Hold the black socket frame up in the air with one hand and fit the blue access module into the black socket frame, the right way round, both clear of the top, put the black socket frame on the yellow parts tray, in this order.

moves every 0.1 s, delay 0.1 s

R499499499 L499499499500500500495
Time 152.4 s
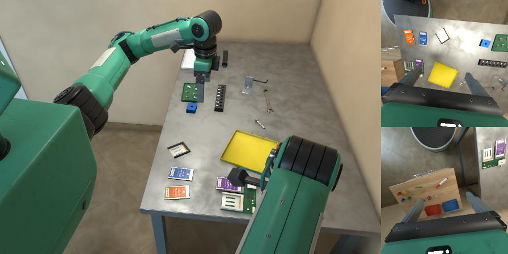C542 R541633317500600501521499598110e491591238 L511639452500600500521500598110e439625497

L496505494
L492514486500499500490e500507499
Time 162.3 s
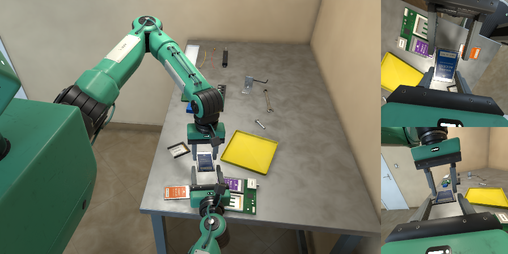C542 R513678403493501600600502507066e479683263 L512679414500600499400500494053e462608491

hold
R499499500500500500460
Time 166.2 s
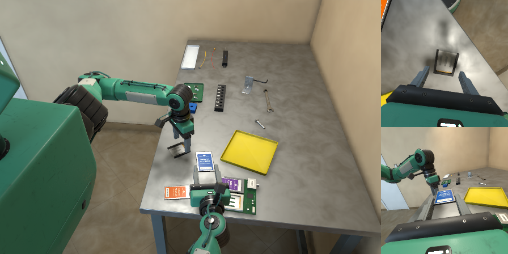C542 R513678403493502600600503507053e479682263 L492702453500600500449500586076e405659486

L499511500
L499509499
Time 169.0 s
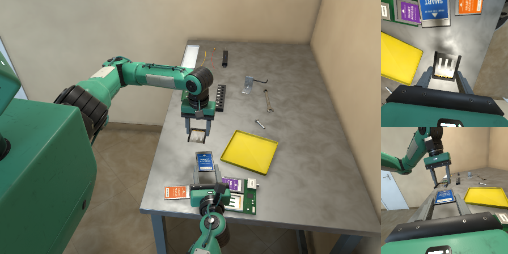C542 R513678403493502600600503507053e479682263 L508680445500600500401500511059e429648493

L506496483499487500500
L503498486500493500500
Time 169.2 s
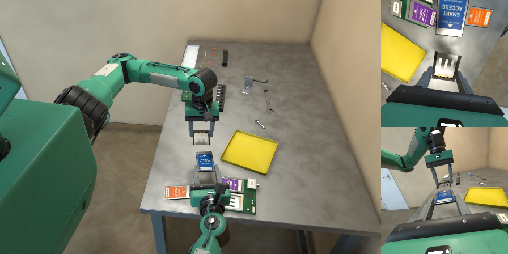C542 R513678403493502600600503507053e479682263 L510679441500600499400500497059e434644494

L500499491
hold
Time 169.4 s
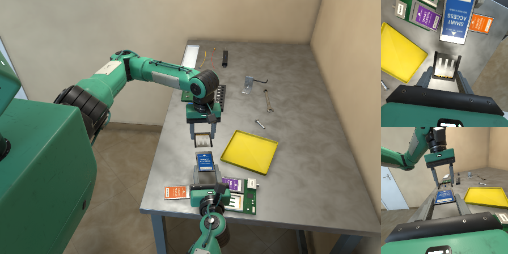C542 R513678403493502600600503507053e479682263 L511679439500600500400500493059e438641495

hold
hold
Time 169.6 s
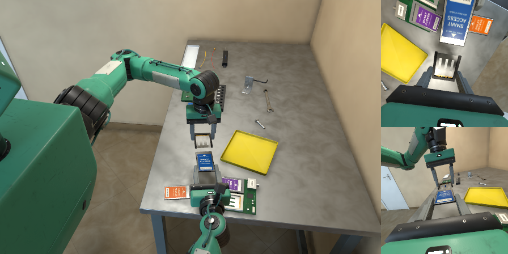C542 R513678403493502600600503507053e479682263 L511679439500600499400500493059e438641495

R499499504500500499500
R500498508501501498500
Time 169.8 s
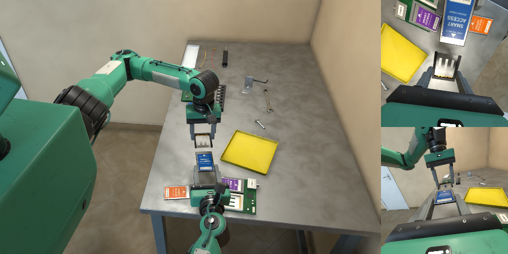C542 R513678404493502600600502507053e479682264 L511679439500600499400500493059e438641495

R500498509501501498500
R499499507
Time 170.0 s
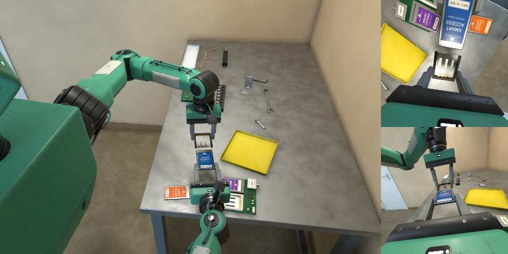C542 R513678405494501600600501506053e479683265 L511679439500600499400500493059e438641495

R499499504
hold
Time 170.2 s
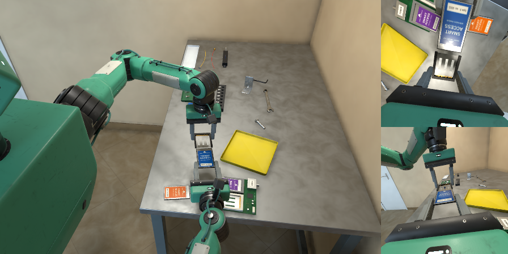C542 R513678407494501600600500506053e479683266 L511679439500600499400500493059e438641495

R499498500
hold
hold
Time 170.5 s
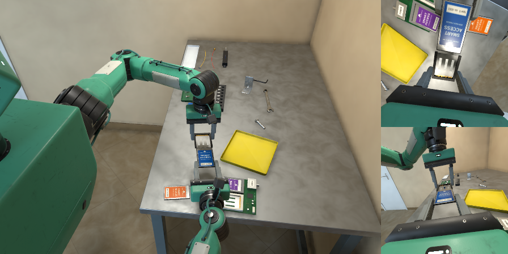C542 R513678407494501600600501506053e479683267 L511679439500600499400500493059e438641495

hold
R498499501499500499500
R498499502
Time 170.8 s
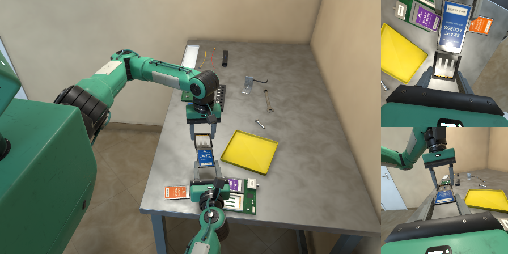C542 R513678407494501600600500506053e479683267 L511679439500600499400500493059e438641495

R498499502
R498500503
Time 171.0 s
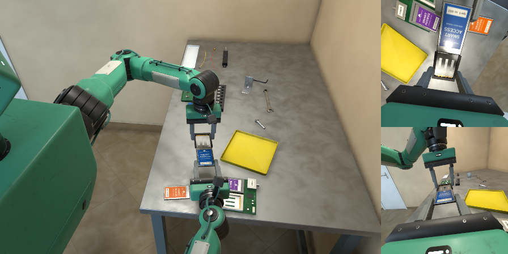C542 R513678408494502600600500506053e480682267 L511679439500600499400500493059e438641495

R498500505
R498499507
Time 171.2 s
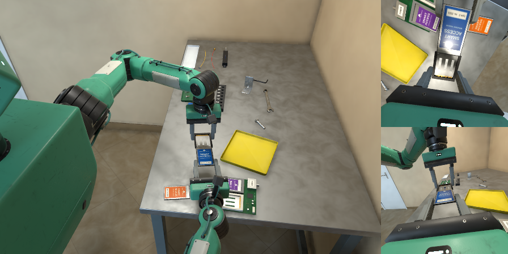C542 R513678409494502600600500506053e480682268 L511679439500600499400500493059e438641495

R498499510
R498499513e504496513
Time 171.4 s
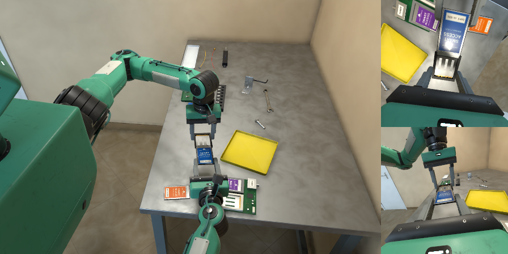C542 R512678411494502600600500506053e480682269 L511679439500600499400500494059e438641495

R498499515
R498499516
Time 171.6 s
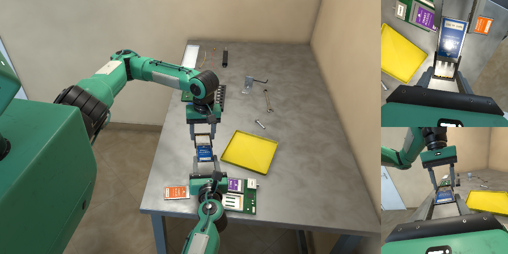C542 R512678415494502600600500506053e481681273 L511679439500600499400500494059e438641495

R498499516
R498499514
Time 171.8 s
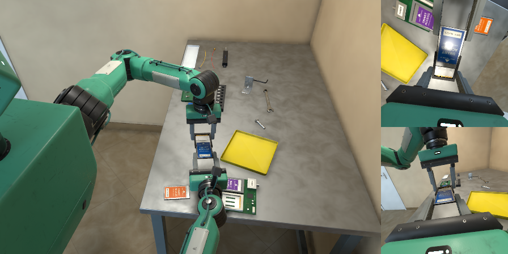C542 R512678418494502600600500506053e481681277 L511679439500600499400500493059e438641495

R498499512
R498499510
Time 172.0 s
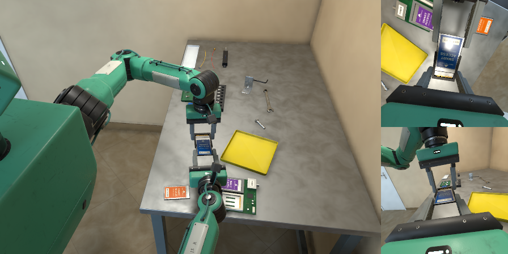C542 R512678421494502600600500506053e481681280 L511679439500600499400500493059e438641495

R498499509
R498499508
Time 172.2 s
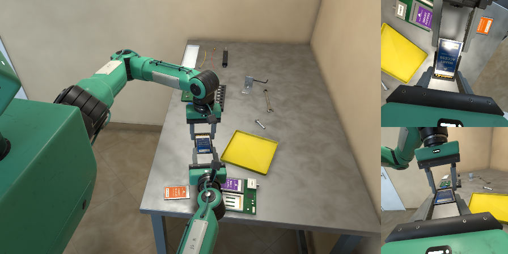C542 R512678423494502600600500506053e481681281 L511679439500600500400500493059e438641495

R498499508
R497498510
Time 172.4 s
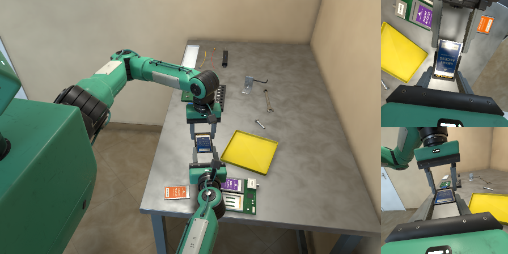C542 R512679424494502600600500506053e481681282 L511679439500600500400500493059e438641495

R497498510
R497498509
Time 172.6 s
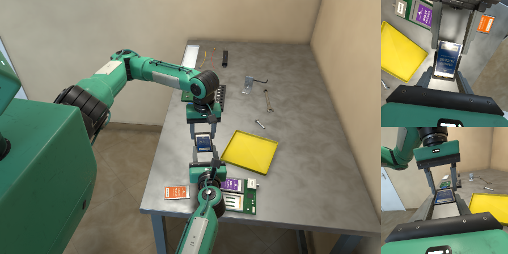C542 R512678425494502600600500506053e481681283 L511679440500600501400500493059e438641495

R497499508
hold
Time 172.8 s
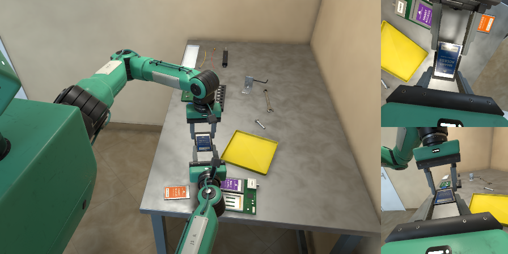C542 R512679425494502600600500506053e481681283 L511679440500600501400500493059e438641495

R497498507
hold
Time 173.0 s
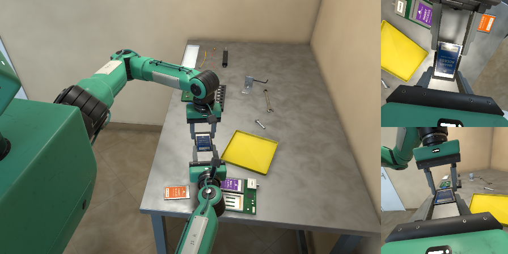C542 R512679425494502600600500506053e481681284 L511679440500600501400500493059e438641495

hold
R497498503
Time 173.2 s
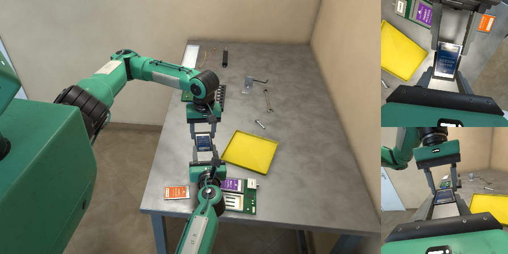C542 R512679425494502600600500506053e481681284 L511679440500600501400500493059e438641495

R497498499
R498498497
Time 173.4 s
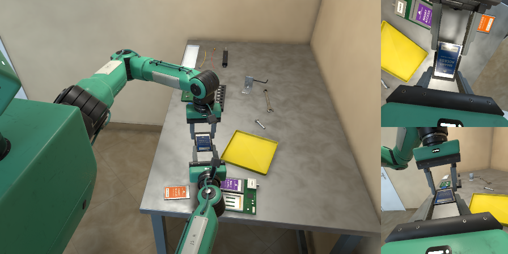C542 R512679425494502600600500506053e481681283 L511679440500600501400500493059e438641495

R498498496
hold
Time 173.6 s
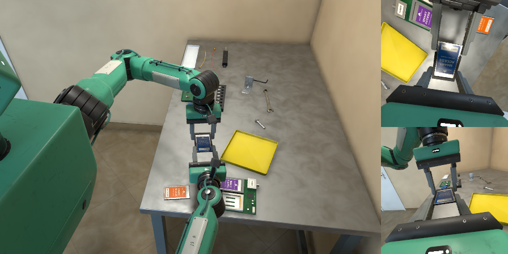C542 R512678424494502600600500506053e481680282 L511679439500600500400500493059e438641495

R499499497
hold
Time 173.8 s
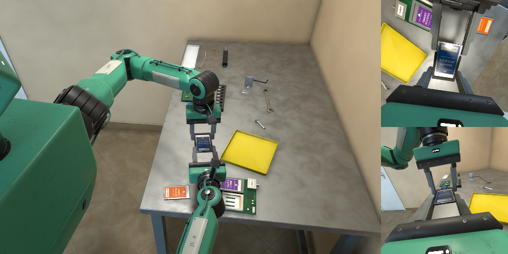C542 R512678424494503600600500506053e481680282 L511679439500600500400500493059e438641495

L499498499499500500500
hold
hold
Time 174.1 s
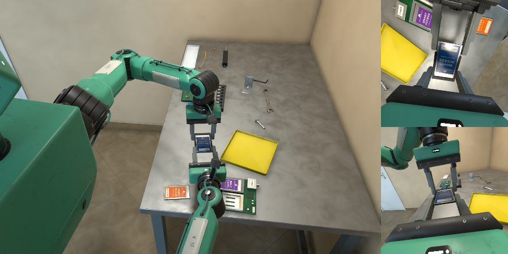C542 R512678424494502600600500506053e481680282 L511679438500600499400500493059e438641495

R499499498501500500521 L499499500
hold
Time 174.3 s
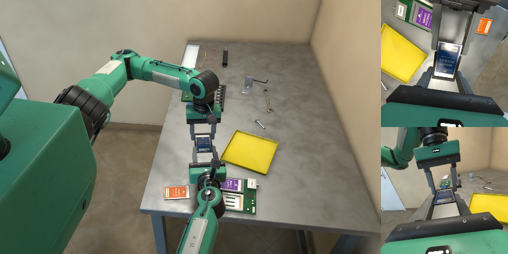C542 R512678424494502600600500506065e481681282 L511679438500600499400500493059e438641495

hold
hold
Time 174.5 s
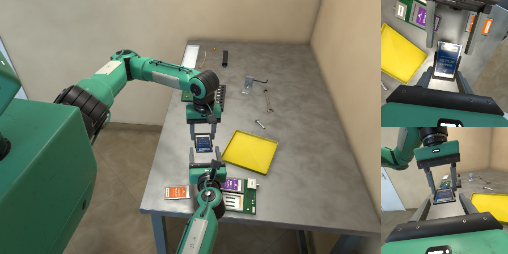C542 R512679423494502600600500506074e481681282 L511679439500600499400500493059e438641495

R498498499
R498497496
R499495491 L500498500
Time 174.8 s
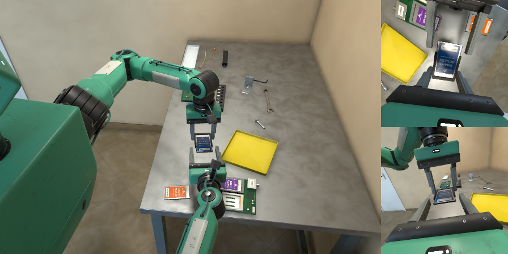C542 R512678423494502600600500506074e481681281 L511679439500600499400500493059e438641495

R500493485 L506498501
R500492481 L514499504
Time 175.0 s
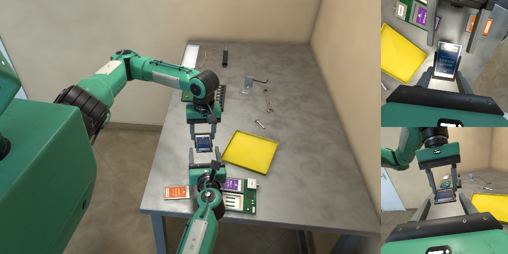C542 R512677421494502600600500506074e481680278 L511679439500600499400500493059e438640495

R500490478 L524500508
R500490476 L532501510501500499500
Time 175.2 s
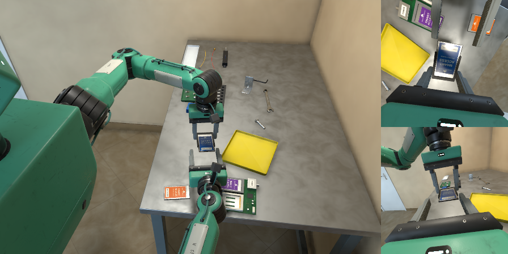C542 R512676417494502600600500506074e482679273 L515679440500600499400500493059e442636495

R500490476 L538502512
R500490476 L541504513
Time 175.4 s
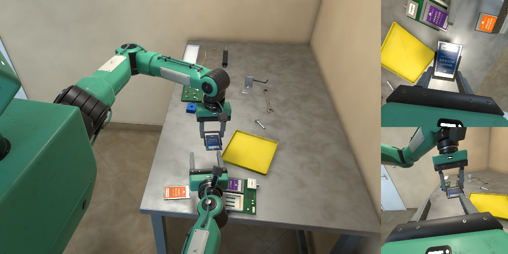C542 R512674413494502600600500506074e483679271 L521680442500600499400500493059e444633495

R500489475 L542506514
R500490475 L541509514
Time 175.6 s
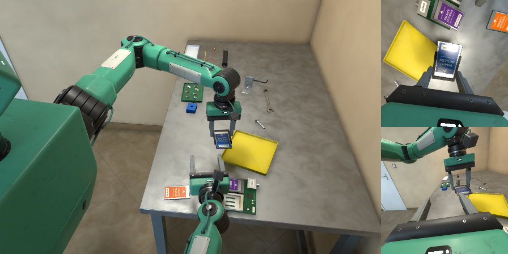C542 R513672406494502600600500506074e483677263 L532681446500600500400500493059e454619494

R500491475 L540513514501499500500e536460486
R499491476 L538518514
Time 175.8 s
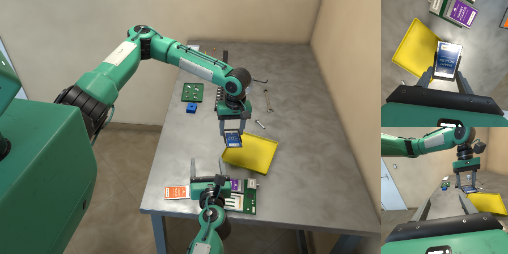C542 R513670401494502600600500506074e483676258 L541684449500600500400500493059e462611491

R499492480 L534526511
R499494485 L528531509
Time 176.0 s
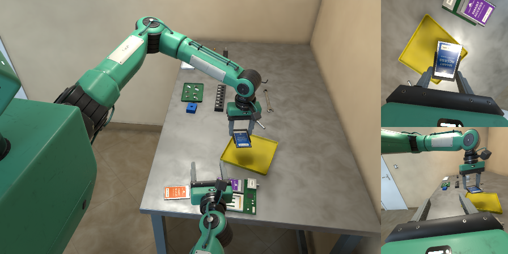C542 R513668397494502600600500506074e483676256 L548687452499600500400499493059e466608489

R499496490 L517530506e529488482
R499497493 L508525503e520493487
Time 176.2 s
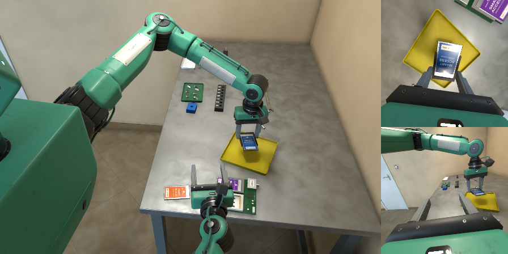C542 R514667393494502600600500506074e482675252 L556696454499600500400499493059e476603483

L502516501e513495491
L498510500e509498494
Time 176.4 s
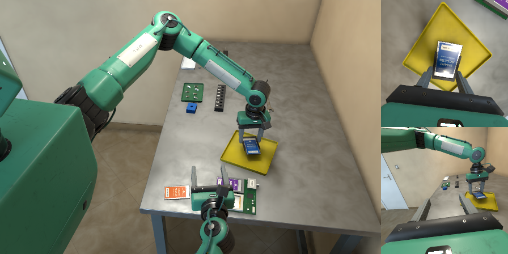C542 R514667392494502600600500506074e482675251 L557701455500600500400500493059e479602482

L499503499e505497496
hold
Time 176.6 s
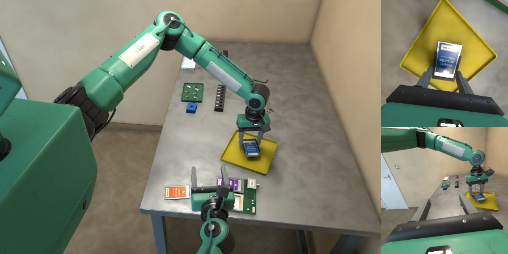C542 R514667392494502600600500506074e482675251 L557702455500600500400500493059e480602481

hold
hold
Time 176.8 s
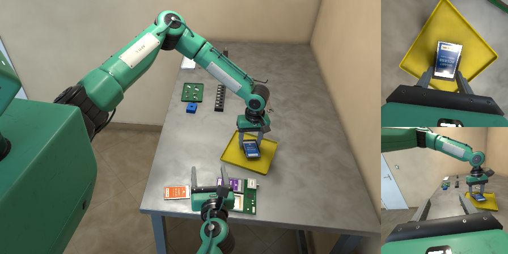C542 R514667392494501600600500506074e482675251 L557703455500600500400500493059e480601481

hold
L498499500
L498501500
L499503500
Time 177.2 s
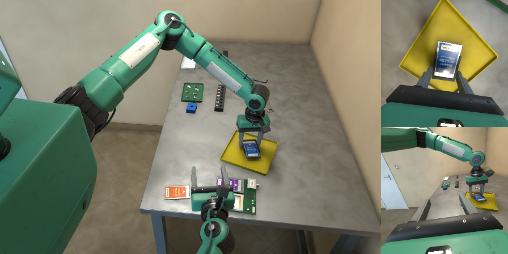C542 R514667392494501600600500506074e482675251 L557703455500600500400500493059e480601481

L499504499
L499504499e507498495
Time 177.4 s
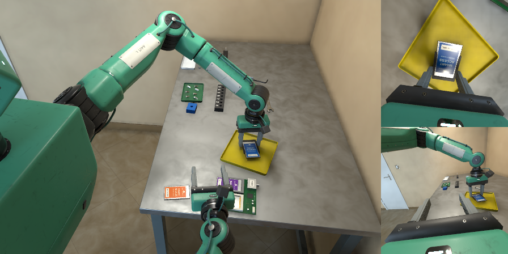C542 R514667392494501600600500506074e482675251 L557704455500600500400500493059e481601481

L498504499e507495494
L498502499e507495494
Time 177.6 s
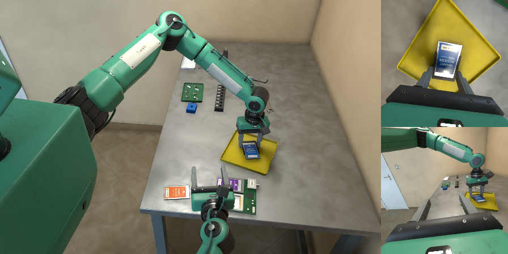C542 R514667392494501600600500506074e482675251 L557705455500600500400500493059e481601480

L498501499e505497496
L499498500e502502499
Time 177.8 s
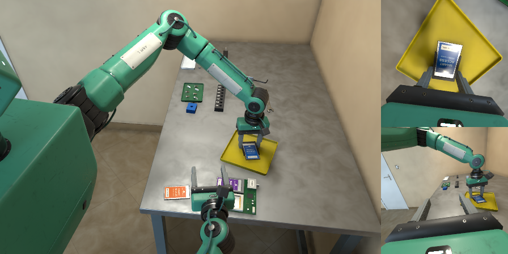C542 R514667392494501600600500506074e482675251 L557706455500600501400500493059e482600479

hold
hold
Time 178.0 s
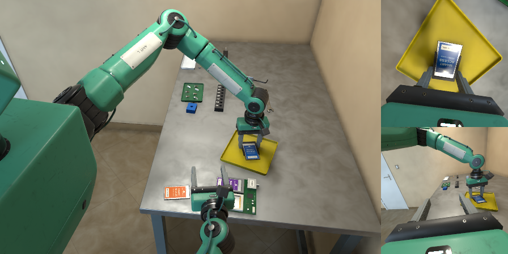C542 R514667392494501600600500506074e482675251 L557705455500600500400500493059e482600479

hold
hold
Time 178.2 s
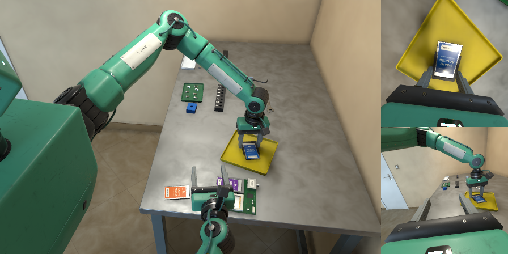C542 R514667392494501600600500506074e482675251 L557705455500600500400500493059e482600479

hold
L498499499500500499517
hold
